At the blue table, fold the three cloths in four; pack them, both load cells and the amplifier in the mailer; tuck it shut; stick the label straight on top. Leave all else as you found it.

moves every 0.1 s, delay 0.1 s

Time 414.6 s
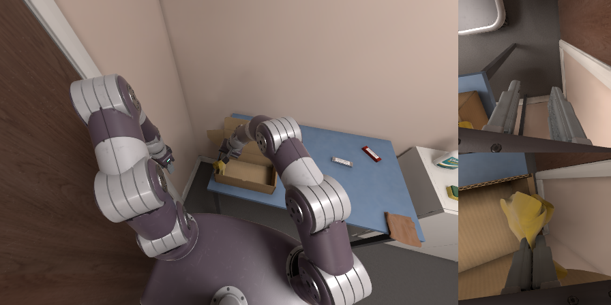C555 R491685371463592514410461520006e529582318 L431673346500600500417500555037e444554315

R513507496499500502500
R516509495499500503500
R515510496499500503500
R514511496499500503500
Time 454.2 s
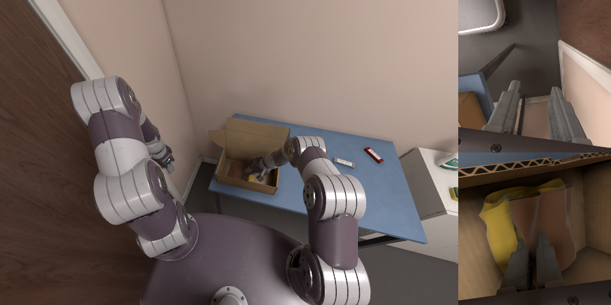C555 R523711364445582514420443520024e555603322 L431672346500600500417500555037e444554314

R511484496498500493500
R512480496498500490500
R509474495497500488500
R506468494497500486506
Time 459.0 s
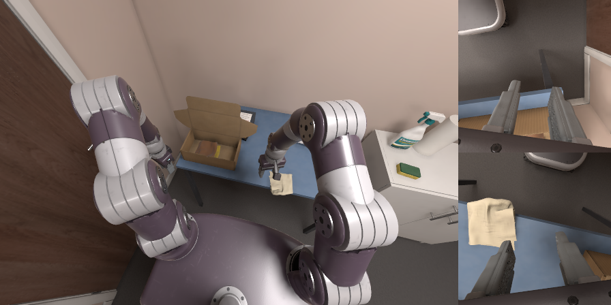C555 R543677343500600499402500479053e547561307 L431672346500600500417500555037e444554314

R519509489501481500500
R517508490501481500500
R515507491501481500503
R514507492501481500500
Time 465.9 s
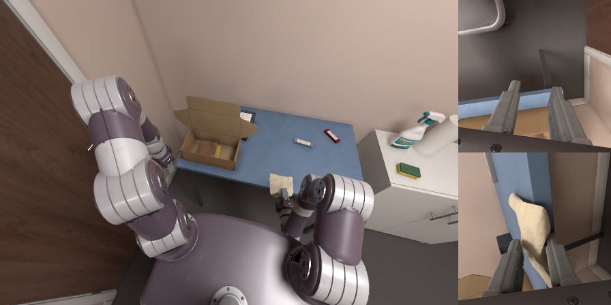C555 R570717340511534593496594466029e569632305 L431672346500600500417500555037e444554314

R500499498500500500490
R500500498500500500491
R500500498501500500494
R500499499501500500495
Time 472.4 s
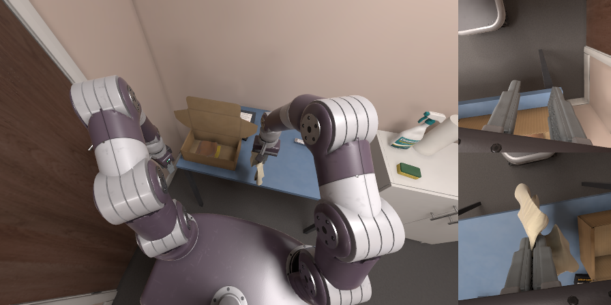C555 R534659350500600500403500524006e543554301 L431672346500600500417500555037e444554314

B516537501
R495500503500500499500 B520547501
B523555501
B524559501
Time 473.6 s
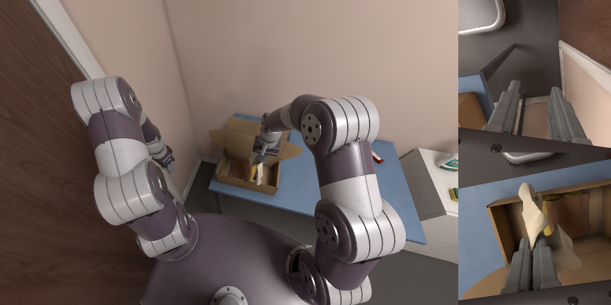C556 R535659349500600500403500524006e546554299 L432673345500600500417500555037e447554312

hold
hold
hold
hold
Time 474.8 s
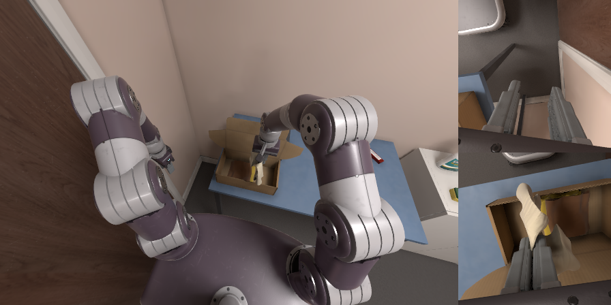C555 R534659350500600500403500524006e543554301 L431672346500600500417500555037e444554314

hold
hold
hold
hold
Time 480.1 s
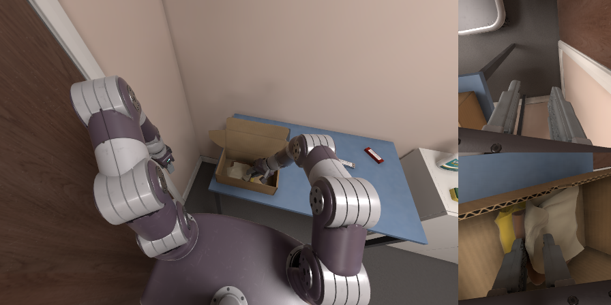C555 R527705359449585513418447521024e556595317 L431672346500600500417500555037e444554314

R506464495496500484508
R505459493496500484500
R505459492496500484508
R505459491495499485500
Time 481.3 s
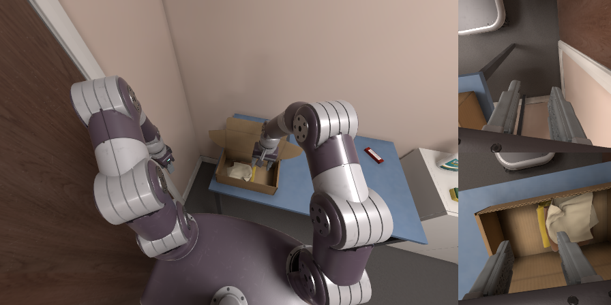C555 R534672351495600496403497525056e544562308 L431672346500600500417500555037e444554314

R470507507503500503500
R462509509504500503500
R462510510504500503500
R463511510504500504500
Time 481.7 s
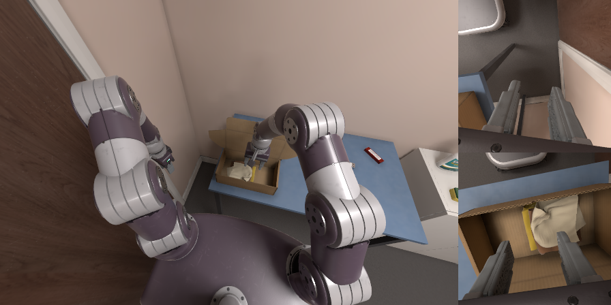C555 R524674353493600499403493525056e539565310 L431672346500600500417500555037e444554314

R465513510503500505500
R466516509502500504500
R466517509502500504500
R465518509502500504500
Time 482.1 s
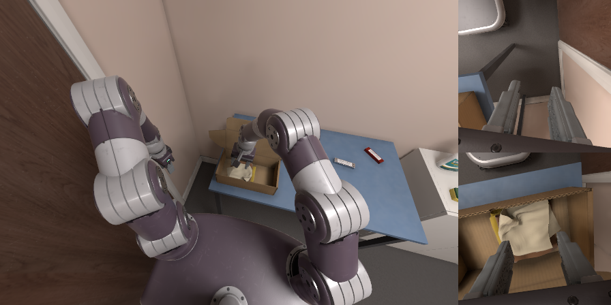C555 R509680357488599502404488524056e531571312 L431672346500600500417500555037e445554314

R468516509502500504500
R480510505501500503500
R493503502501500502500
hold
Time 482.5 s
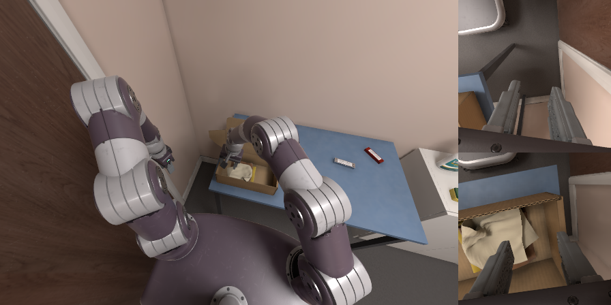C555 R497687361484599504404484524056e526580315 L431673346500600500417500555037e445554314

hold
hold
R500499499
R500505503501500503478
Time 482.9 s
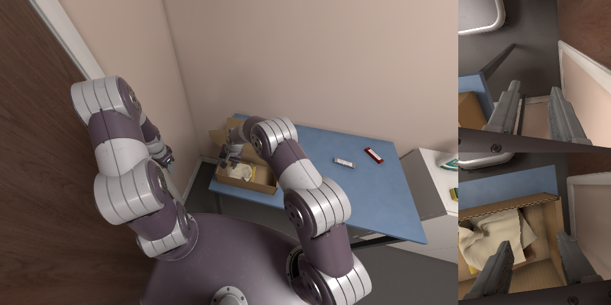C555 R497687361483599504404483524056e525580315 L431672346500600500417500555037e445554314

R500515510502500507500
R501523515503500510470
R500526517503500512500
R500527515503500511496
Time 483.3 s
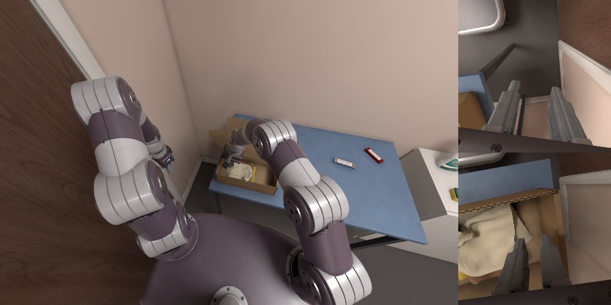C555 R496692365475597506406475523011e528585318 L431672346500600500417500555037e445554314

R498528509502500508500
R498530505502500506495
R497531504502501505500
R498524502502501504500
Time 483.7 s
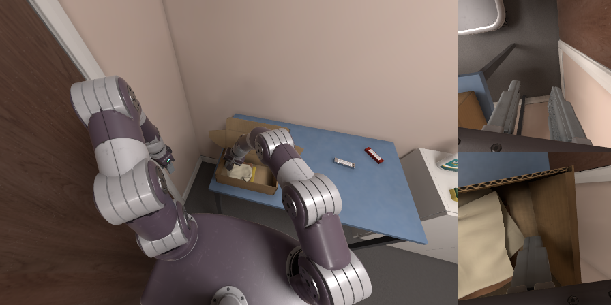C555 R496704370464593508410463523000e531598322 L431672346500600500417500555037e445554314

R500512500
hold
hold
hold
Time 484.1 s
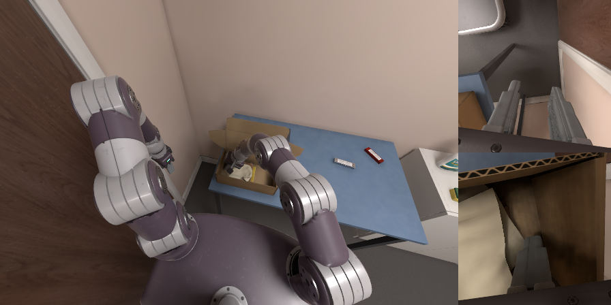C555 R495711371461591510411460523000e531605322 L431672346500600500417500555037e445554314

R501506501
R502512502
R502513502
R501509501
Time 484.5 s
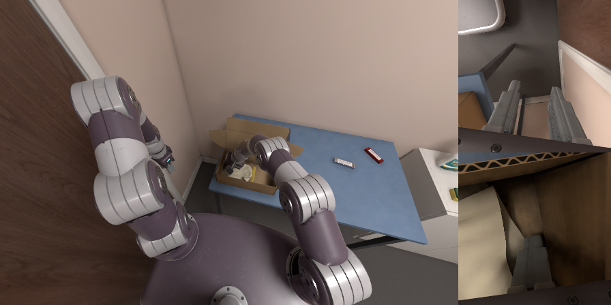C555 R495714371461592510411460523000e531608323 L431672346500600500417500555037e445554314

R501506499
R501504499
hold
hold
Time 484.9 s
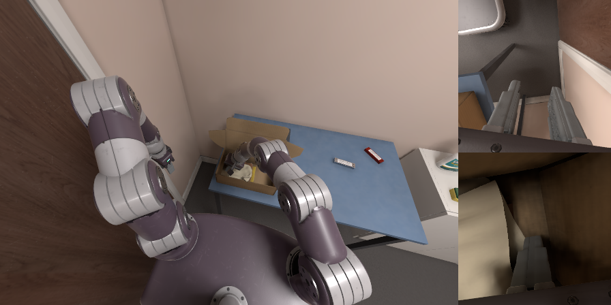C555 R496717372461591510411460523000e531611323 L431672346500600500417500555037e445554314

hold
R501501501
R502500504501500500500
R503500505
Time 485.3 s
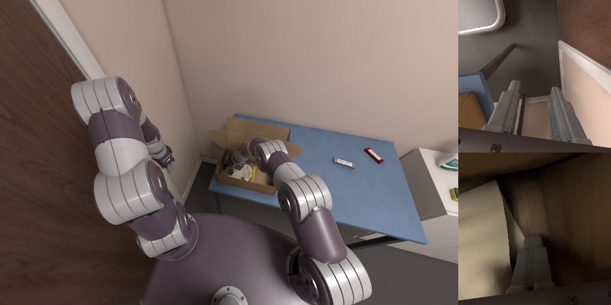C555 R496717373461591510411459523000e532611324 L431672346500600500417500555037e445554314

R504500505501500500500
R504500505502500500500
R503500506
R503500506501500499500
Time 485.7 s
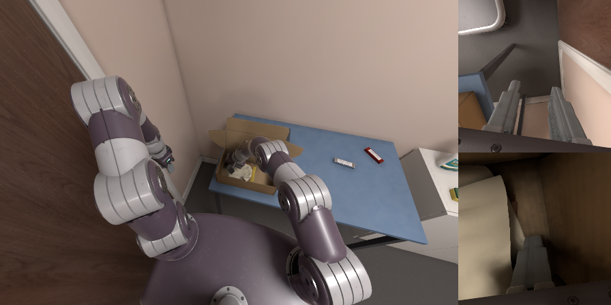C555 R497717375461591512411459522000e532612324 L431672346500600500417500555037e445554314

R503500505501500499500
hold
R502500501
hold
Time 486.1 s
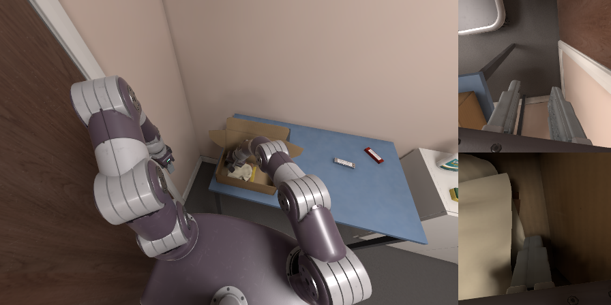C555 R497717377461591513411459521000e533613324 L431672346500600500417500555037e445554314

hold
hold
R500495499
R499488499
R499477497500500498500
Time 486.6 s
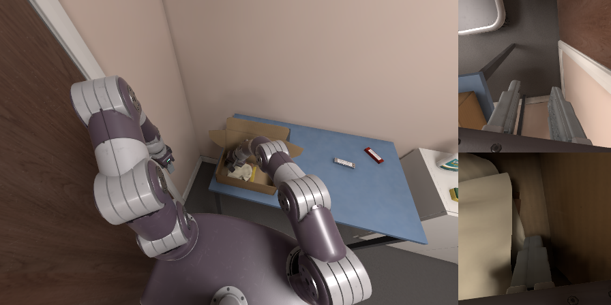C555 R497716377461591513411459521000e533613324 L431672346500600500417500555037e445554314

R499468493499500496517
R499462489498500493500
R500462485497500491529
R500462482496500490500
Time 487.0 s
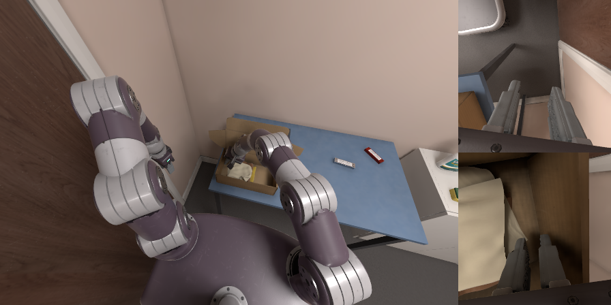C555 R497707376465593512410463522017e531600323 L431672346500600500417500555037e445554314

R500464480495500489525
R501467475495500489500
R502471472495500489500
R502482480
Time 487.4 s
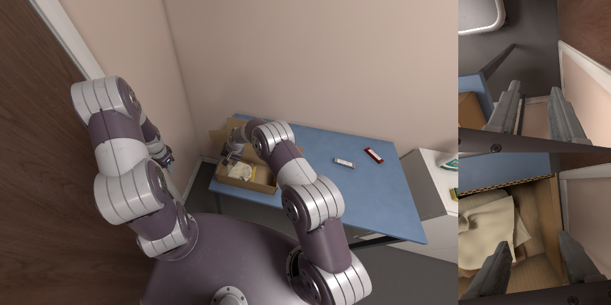C555 R497690367480598507405479524060e526585318 L431672346500600500417500555037e445554314

R501493492498500497500
R501498498
hold
R502500500500500500495
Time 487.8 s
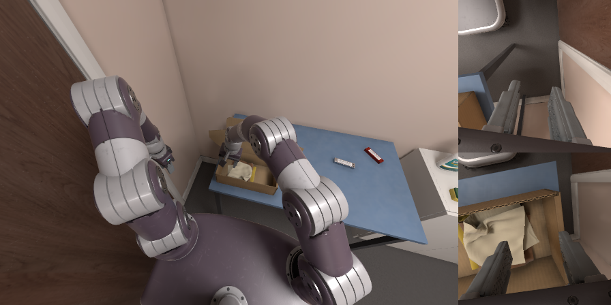C555 R497686363487599504404486525060e525580315 L431672346500600500417500555037e445554314

R507507506502500497500
R512514513504500495494
R515518517506500493500
R516519518506500493496
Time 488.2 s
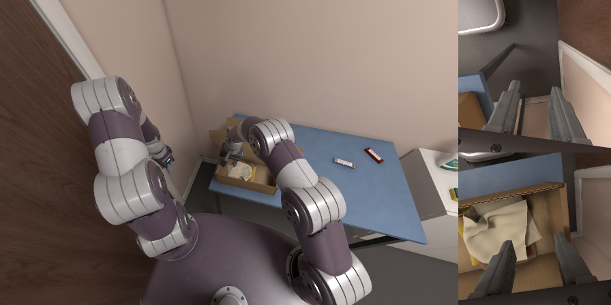C555 R499689366490599506404489524049e525583317 L431672346500600500417500555037e445554314

R515519517506500493500
R514520515506501494500
R511522513505501495500
R508525511503501496500
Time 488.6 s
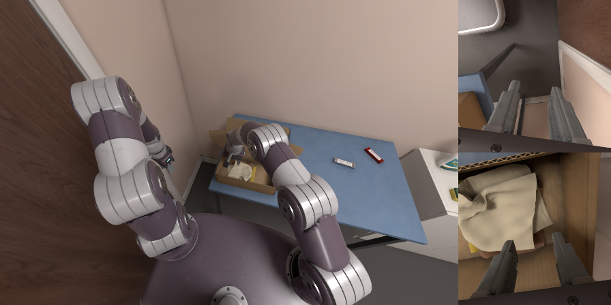C555 R505697373500599514403496524045e524591320 L431672346500600500417500555037e445554314

R505527508502500497500
R504526504502500499490
R504516501
R505505499501500500490
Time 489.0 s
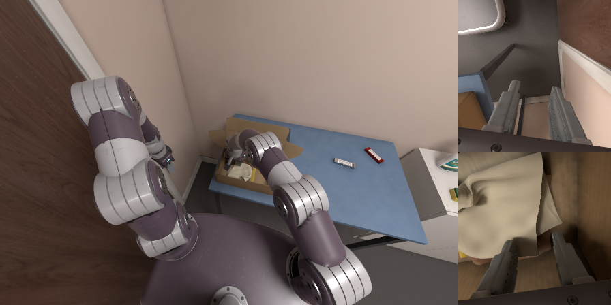C555 R507707376504599516403500524045e524602322 L431672346500600500417500555037e445554314

R505499498
R505499497500500500492
R505499497
R505499498500500500490
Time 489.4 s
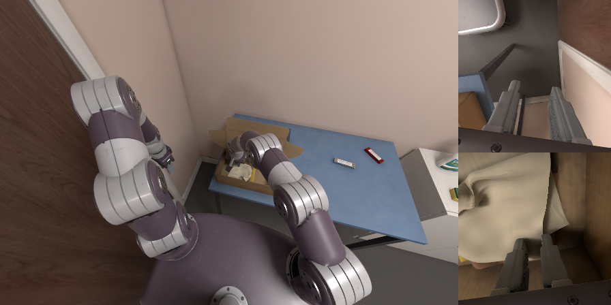C555 R509710377504598517403500525020e525603322 L431672346500600500417500555037e445554314

R505499498500500500490
R505499498500500500495
R506498498500500500495
R506498498
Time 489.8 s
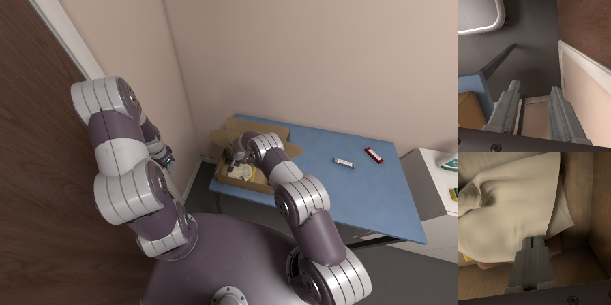C555 R511710376504599517403500525002e526602322 L431672346500600500417500555037e445554314

R504499498
hold
hold
R501493497
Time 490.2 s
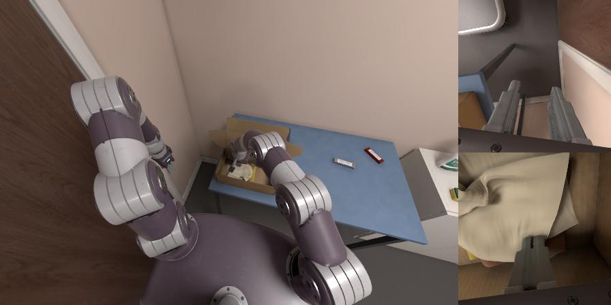C555 R513710376504599517403500525002e526602322 L431672346500600500417500555037e445554314

R500486496
R500480495
R501477493498500500500
R502473492
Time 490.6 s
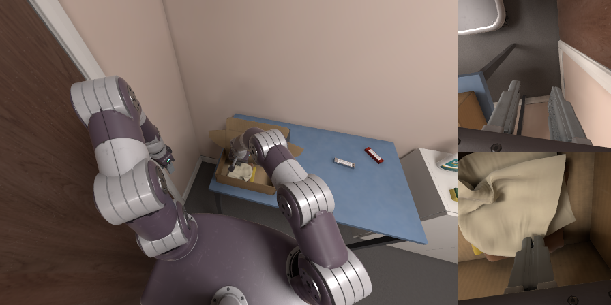C555 R513705375504599517403500525002e527597321 L431672346500600500417500555037e445554314

R502474492498500501500
R502483494498500501500
hold
R501499498
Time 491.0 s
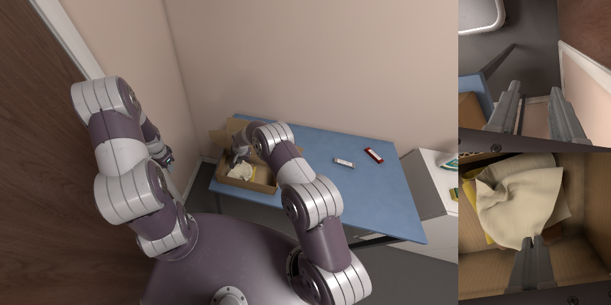C555 R513696372503599514403500524002e528588320 L431672346500600500417500555037e445554314

R500499499
hold
hold
hold
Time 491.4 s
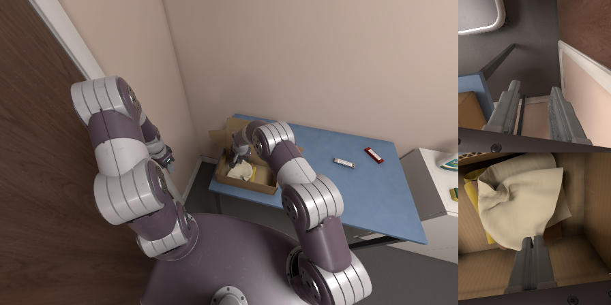C555 R513696372503599513403500524002e528588320 L431672346500600500417500555037e445554314

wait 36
R501497498
R500487495
R499477492500500501500
R498471490501500502500
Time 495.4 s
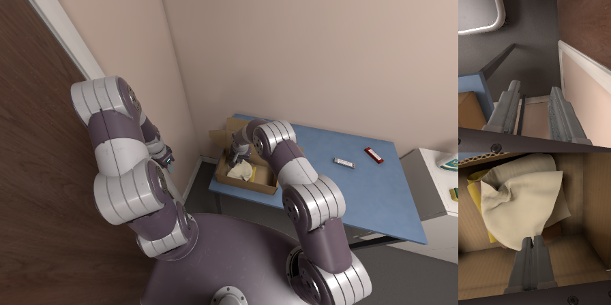C555 R513693371503599514403500524002e528586319 L431673346500600500417500555037e445554314

R498470489
R498470490500500501500
R499470491500500502500
R499470492
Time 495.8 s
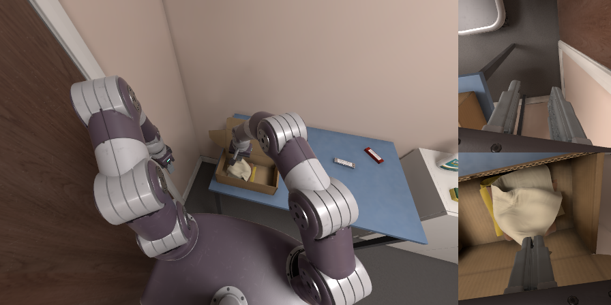C555 R512681367501599515403497524002e529575314 L431672346500600500417500555037e445554314

R498469492500500502500
R497469492501499502500
R498469492
R498470492501500502500
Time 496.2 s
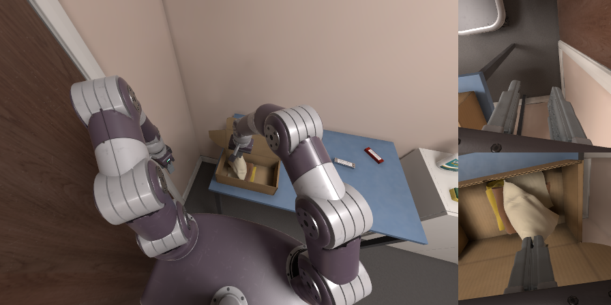C555 R511668364498599516403494523002e531565308 L431672346500600500417500555037e445554314

R497470492
R498470492500500502500
R498470492
R498470492501499502500
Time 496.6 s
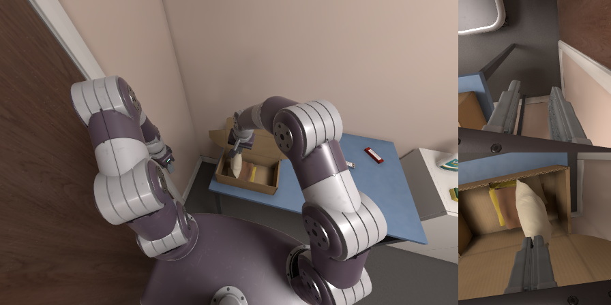C555 R510657362496598517403492523002e532557302 L431672346500600500417500555037e445554314

R497469492
R496469492501500501500
R496470493502500501500
R496470493502500502500
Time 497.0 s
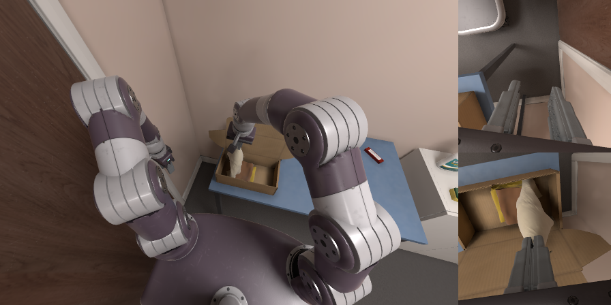C555 R508643358493598519403489523002e534550295 L431672346500600500417500555037e445554314

R497470492502500502500
R497472493502500501500
R498483495
hold
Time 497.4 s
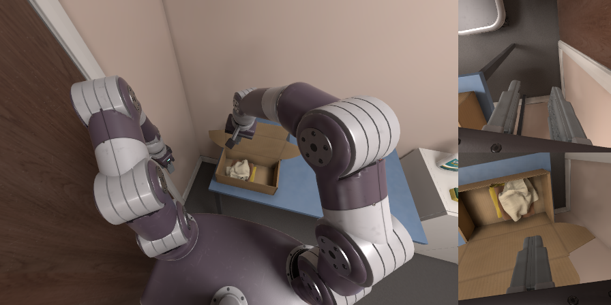C555 R506632356491597522403486522000e536545288 L431672346500600500417500555037e445554314

hold
R501499499
hold
R501499498
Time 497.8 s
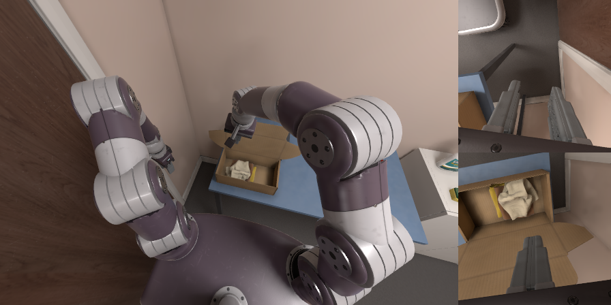C555 R506631356491597522403486522000e537544287 L431673346500600500417500555037e445554314

R501509499499500500514
R502525500498500499500
R503537501496500499514
R504542501496500499500
